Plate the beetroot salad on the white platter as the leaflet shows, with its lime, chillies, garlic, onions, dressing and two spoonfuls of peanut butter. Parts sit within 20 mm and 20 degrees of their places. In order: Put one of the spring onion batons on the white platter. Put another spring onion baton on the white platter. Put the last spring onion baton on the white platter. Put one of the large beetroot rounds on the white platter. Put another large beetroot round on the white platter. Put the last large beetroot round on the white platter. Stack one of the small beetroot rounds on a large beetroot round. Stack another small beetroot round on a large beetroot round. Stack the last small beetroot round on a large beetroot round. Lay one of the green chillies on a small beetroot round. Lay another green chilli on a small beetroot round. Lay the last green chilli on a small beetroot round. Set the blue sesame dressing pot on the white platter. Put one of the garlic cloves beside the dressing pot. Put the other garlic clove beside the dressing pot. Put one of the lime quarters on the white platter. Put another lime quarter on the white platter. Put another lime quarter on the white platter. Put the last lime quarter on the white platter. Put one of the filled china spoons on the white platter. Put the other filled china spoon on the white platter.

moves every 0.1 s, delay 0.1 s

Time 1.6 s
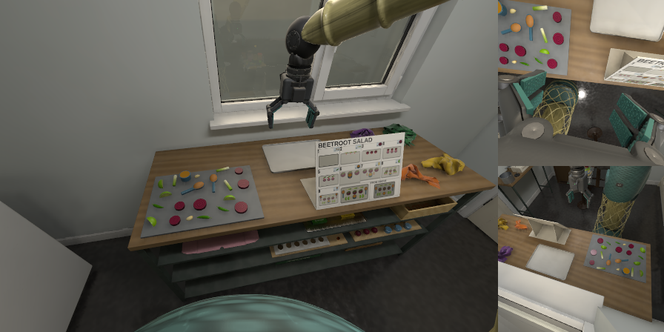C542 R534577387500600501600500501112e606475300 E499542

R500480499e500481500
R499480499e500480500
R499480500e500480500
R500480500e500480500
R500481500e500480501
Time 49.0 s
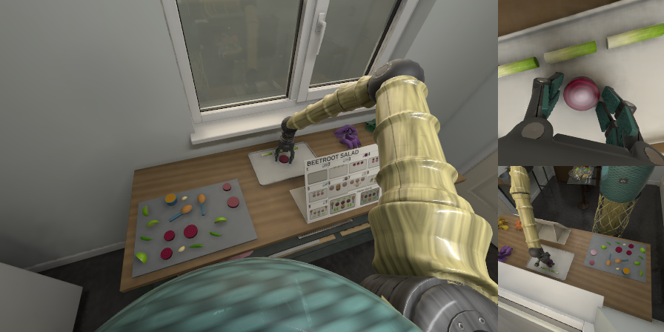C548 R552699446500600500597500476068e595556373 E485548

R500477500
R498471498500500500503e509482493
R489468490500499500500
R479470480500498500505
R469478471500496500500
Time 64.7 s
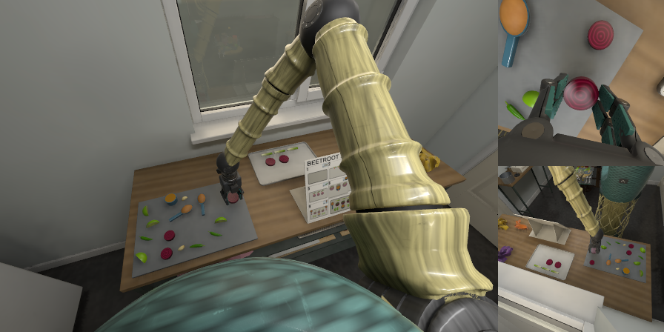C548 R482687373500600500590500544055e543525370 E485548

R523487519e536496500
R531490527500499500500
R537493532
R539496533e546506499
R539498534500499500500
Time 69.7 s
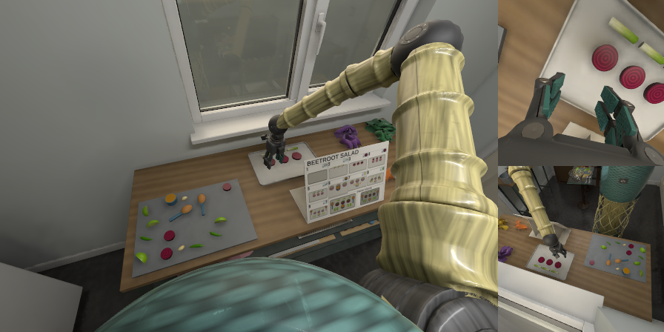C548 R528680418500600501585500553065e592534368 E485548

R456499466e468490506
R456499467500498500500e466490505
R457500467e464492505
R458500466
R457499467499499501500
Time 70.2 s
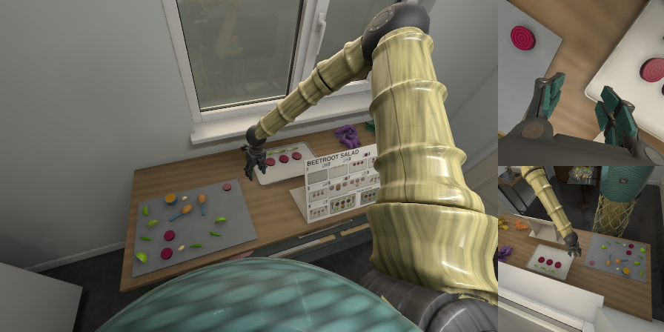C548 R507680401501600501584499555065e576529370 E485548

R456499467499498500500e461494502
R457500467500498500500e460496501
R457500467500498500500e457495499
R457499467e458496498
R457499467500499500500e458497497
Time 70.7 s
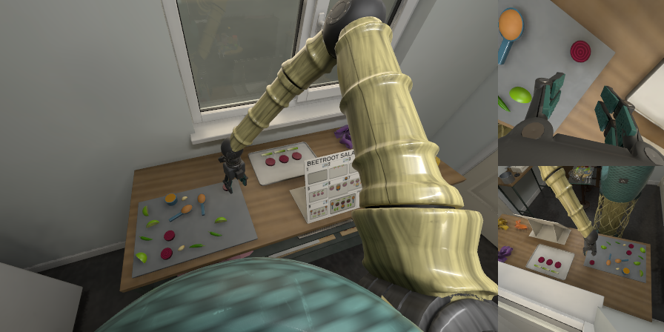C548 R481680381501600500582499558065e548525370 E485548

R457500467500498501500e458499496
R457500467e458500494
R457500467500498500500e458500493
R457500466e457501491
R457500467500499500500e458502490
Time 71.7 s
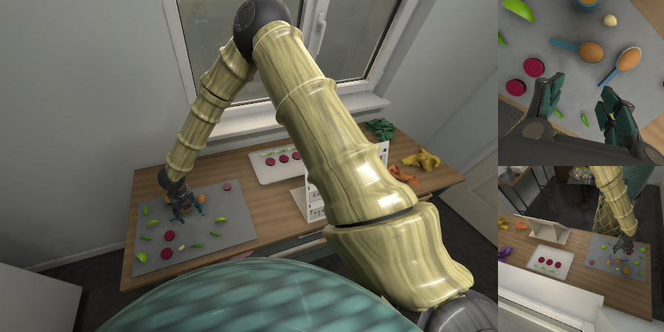C548 R435680346501600500579500562065e506526361 E485548

R461509471500499500500e463513486
R466513475e466516487
R478519483e475519493
R490524491e489525503
R497521498e499524508
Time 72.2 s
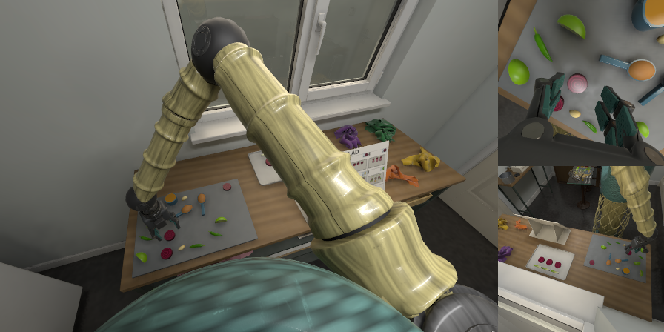C548 R416688331501600500578499563065e487538355 E485548

R500514500e503518508
R501507500e503509505
Re501502501
hold
hold
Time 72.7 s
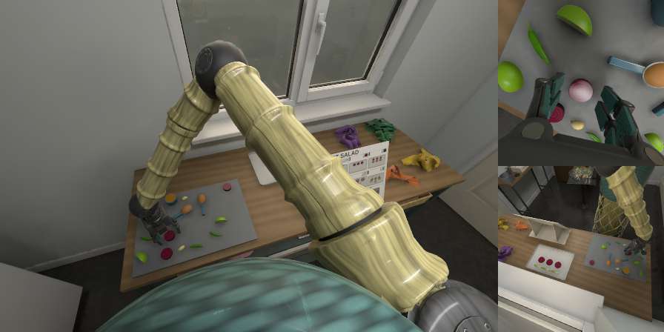C548 R416693331500600500578500563065e487543357 E485548

hold
hold
R500504499
R500508499
R500509500
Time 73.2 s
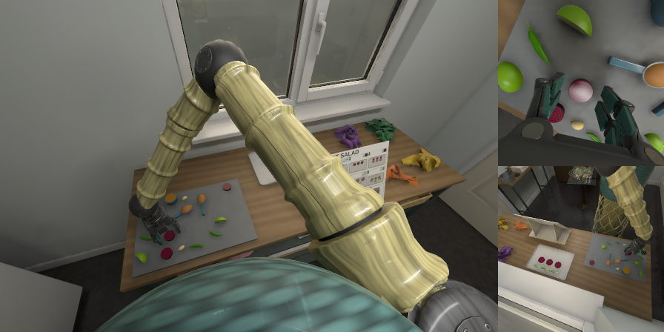C548 R416694331500600500578500563065e486544357 E485548

R500507500
hold
hold
R500500500500500500474
hold
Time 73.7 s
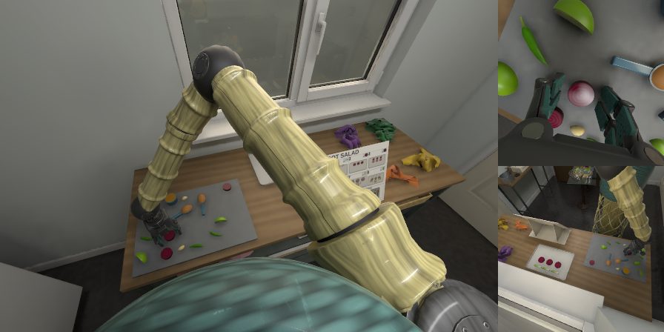C548 R416697331500600500578500563065e486545357 E485548

hold
hold
hold
R501499500
R500497500
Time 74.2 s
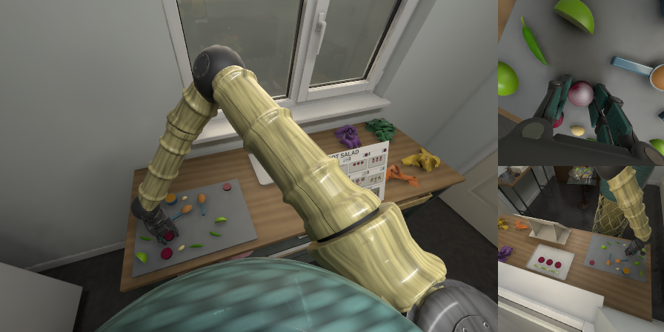C548 R416697331500600500578500563041e486545357 E485548

R500492500e504495501
R500487500e505492501
R500484500e507488501
R500483500e507489501
R500486499e505491500
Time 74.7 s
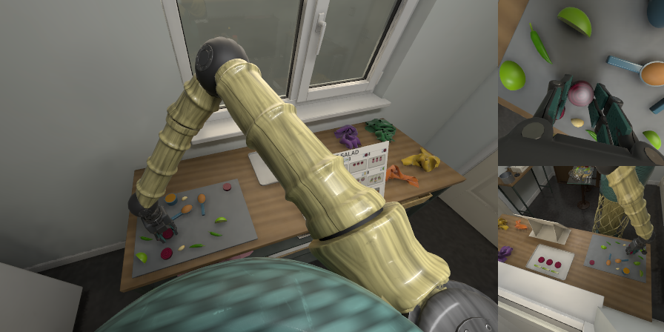C548 R416691331500600500578500563041e488541357 E485548

R500491500e504493500
R500496500e502497500
Re500500500
hold
hold
R502494502
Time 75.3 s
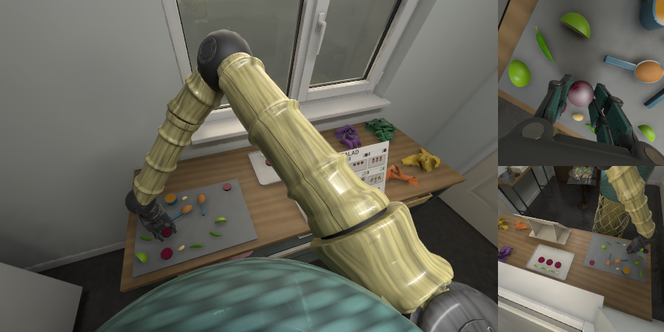C548 R416687331500600500578500563041e489538357 E485548

R506488505
R514486513e519489507
R523487520e528489511
R531490528e534489513
R536493533e539491515
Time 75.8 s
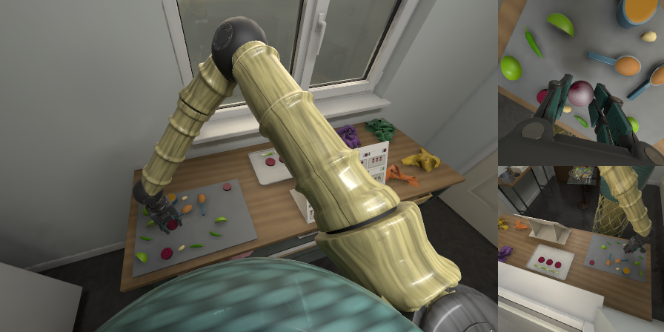C548 R426681340500600500578500563041e501532361 E485548

R537495535e541494515
R538497536e541496514
R538499535e540497512
R538500535500501500500e540498511
R538500535e540499510
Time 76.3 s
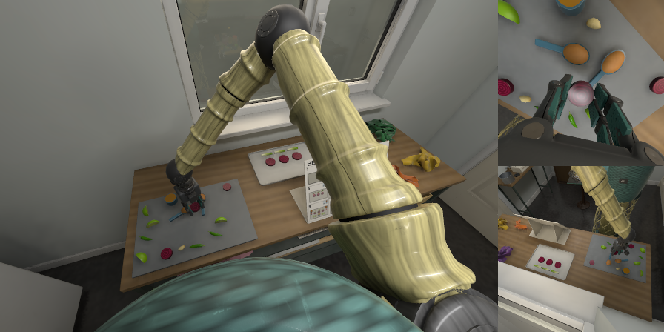C548 R446680359500600500578500563041e523530369 E485548

R538499536e541501509
R538500535e540501507
R538500536e540502506
R538500535e540503505
R538500535e540504504
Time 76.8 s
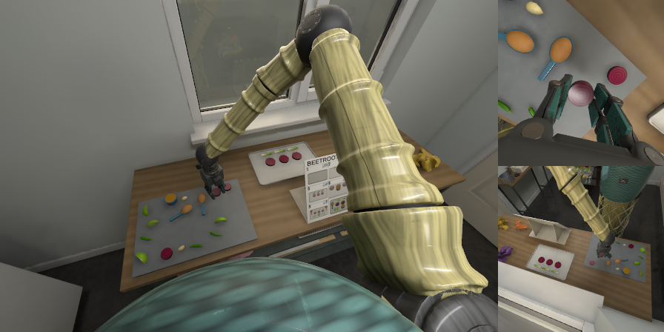C548 R468680380500600500578500562041e546532373 E485548

R537500535e537504502
R538500536500501500500e537504501
R538500535e536506500
R538499536e536506499
R537499535e534508499
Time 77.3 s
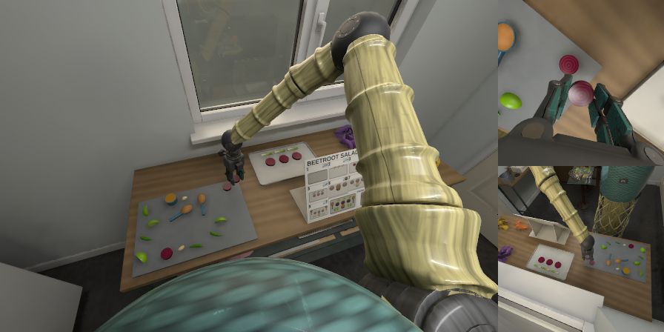C548 R489680399500600499579501562041e567535374 E485548

R537500536e532508498
R537500535e529510498
R537500535e529509497
R538500536e527510497
R538501536501501500500e525511497
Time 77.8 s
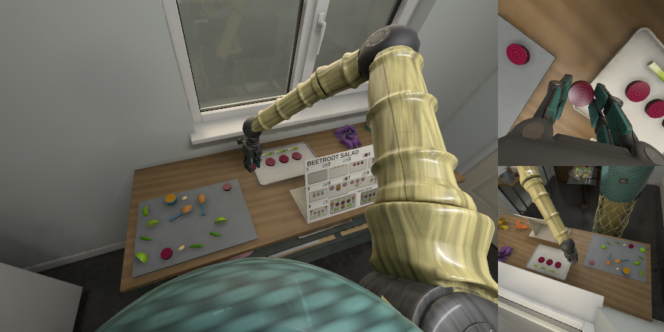C548 R510680419500600499579500562041e584541372 E485548

R537502535e523512497
R537504535e519514498
R534508533e515516499
R531511529e512518500
R521516520e505517502
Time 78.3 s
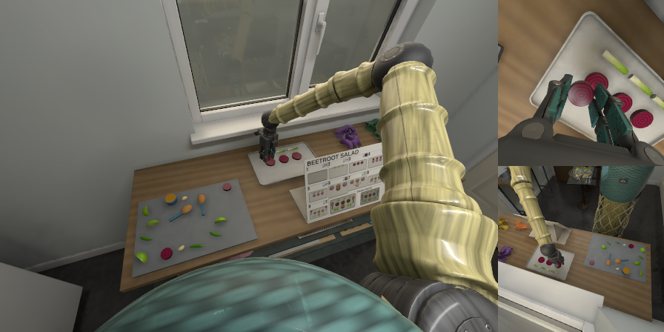C548 R528683436500600500579500561041e593547372 E485548

R511520510e499517504
R503519505
R500517501
R499512499
R500510499
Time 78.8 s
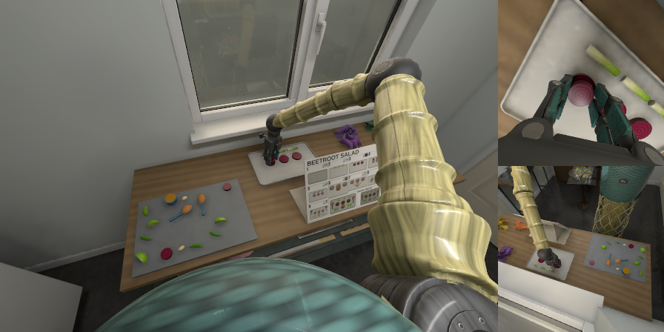C548 R533693441500600500579500561041e593556373 E485548

R499505500
R499503500500500500513
hold
hold
hold
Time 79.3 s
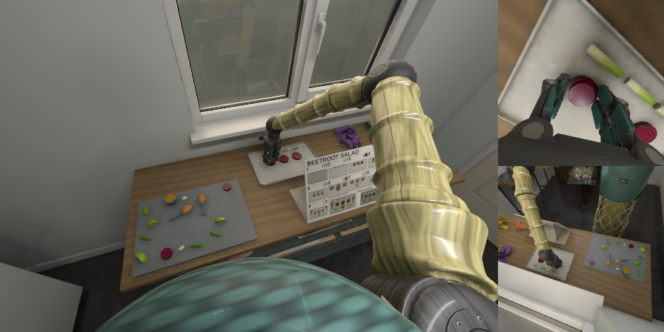C548 R532695441500600500579500561054e592557374 E485548

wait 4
R499499499
hold
hold
hold
R500493500
R500486499500500500503
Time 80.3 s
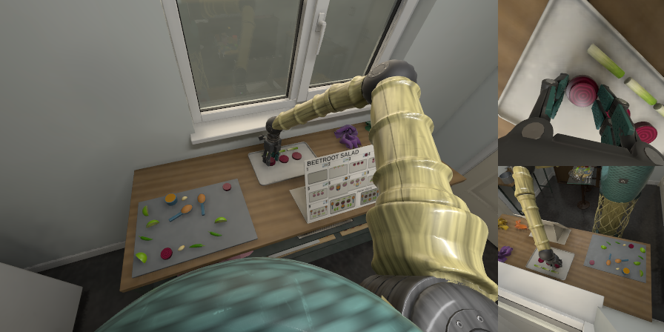C548 R532695440500600500579500561054e592557374 E485548

R499479499e507489496
R496475497500500500505e506487496
R485476488e499482497
R473479479500500500504e491480499
R463485472e484481501
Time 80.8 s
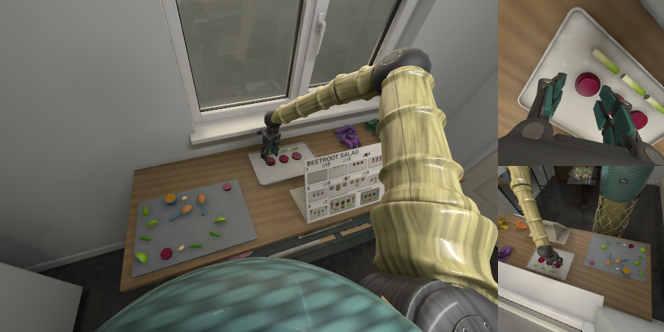C548 R528684437500600500579500561062e594550372 E485548

R459491470e478484503
R458495469e474487504
R459498469e474490504
R459499468e472491504
R459499468e470492504
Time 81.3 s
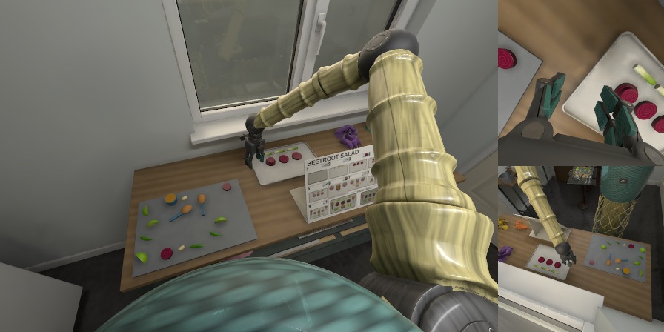C548 R504680419500600500579500561064e579540373 E485548

R458500468e469492503
R459501469e467495503
R459503469e465497503
R460506470500500500500e464499503
R464510472e465503503
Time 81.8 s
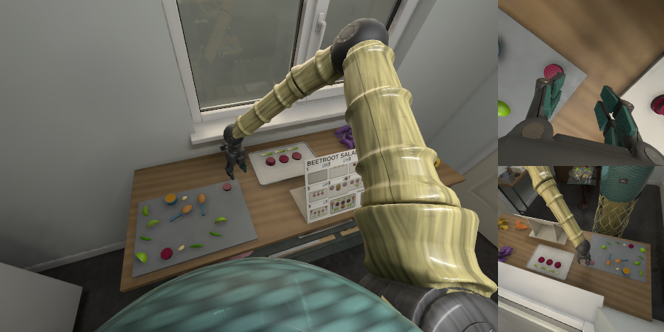C548 R481681402500600500579500561064e560537375 E485548

R470514477e469508503
R481519485
R492523494
R499520498
R500513500
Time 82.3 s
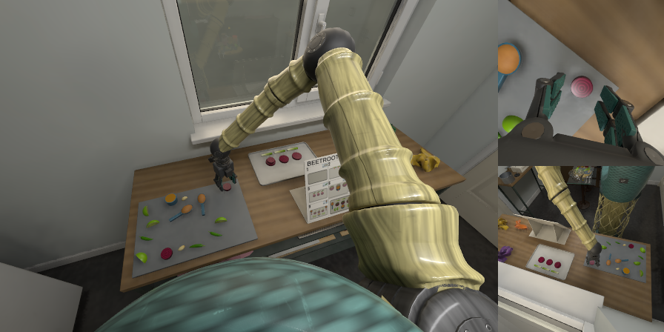C548 R472692395500600500579500561064e548543376 E485548

hold
R500501499
hold
R500500500
hold
hold
